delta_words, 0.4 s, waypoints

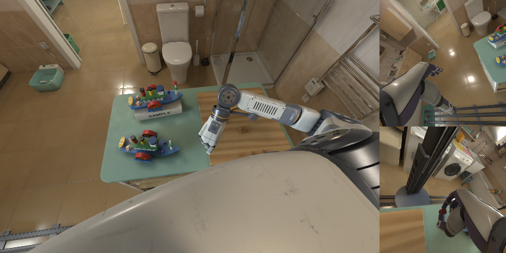R 90 560 231, 0 100 0, -48 0 -88, 4, tips 18 32 107, 19 59 108, 7 44 63, -10 41 57, -21 40 51. L -578 174 1, 0 100 0, 39 0 -92, 96, tips 15 12 123, 21 -106 124, 4 -106 125, -13 -107 122, -28 -104 102. Base. Head -23 60. Camera 706, 0 87 50, 100 0 0

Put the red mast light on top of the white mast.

R left 107 up 3 away 19 cw 1 close 4t500505497i501492496m500500500r499502499l501500500 L right 0 tipaway 0 B500500500 E501500
